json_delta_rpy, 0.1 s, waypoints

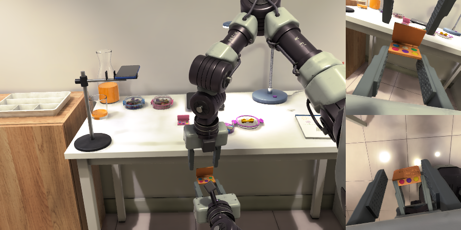R 361 -433 828, 5 -26 -97, -98 -18 0, 59. L 355 -409 782, 17 -98 0, -98 -17 0, 47. Camera 400 448 1355, 4 -92 -39, -100 -3 -4

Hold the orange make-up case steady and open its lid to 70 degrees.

{"right": {"position": {"x": -0.7, "y": 5.5, "z": -27.3}, "rotation": {"roll": -4.2, "pitch": -0.4, "yaw": -0.1}}, "left": {"position": {"x": 0.3, "y": 0.1, "z": -0.1}, "rotation": {"roll": -0.2, "pitch": -0.2, "yaw": -0.6}, "grip": 0.36}}
